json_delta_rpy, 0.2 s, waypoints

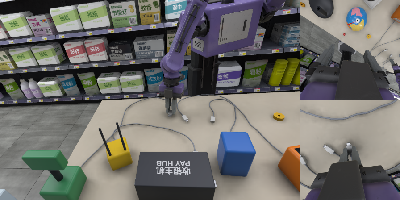R 341 -491 22, 14 -13 -98, -68 -73 0, 15. L 574 34 324, 0 0 -100, 0 -100 0, 94. Base. Camera 859 -721 478, -80 22 -57, 34 93 -12

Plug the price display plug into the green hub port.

{"right": {"position": {"x": 103.3, "y": -31.9, "z": 41.0}, "rotation": {"roll": 0.0, "pitch": 0.1, "yaw": 9.4}, "grip": 0.00}, "left": {"position": {"x": -0.2, "y": 0.7, "z": 0.1}}, "base": {"forward": -0.1, "left": 0.0, "turn_left": 0.0}}
